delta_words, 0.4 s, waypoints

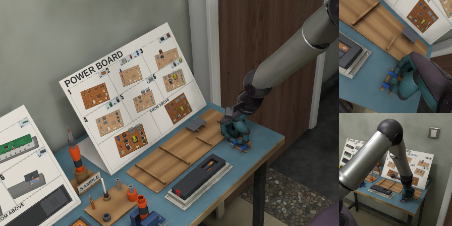R 118 902 1012, 18 97 -19, -69 26 68, 1, tips 18 33 107, 19 54 108, 7 43 73, -10 40 65, -21 39 59. Camera 903, -6 60 80, 100 9 0

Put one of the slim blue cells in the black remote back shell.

R left 1 up 18 near 1 tipaway 0 close 1t500502499i500498499m500500496r500501497l500501497
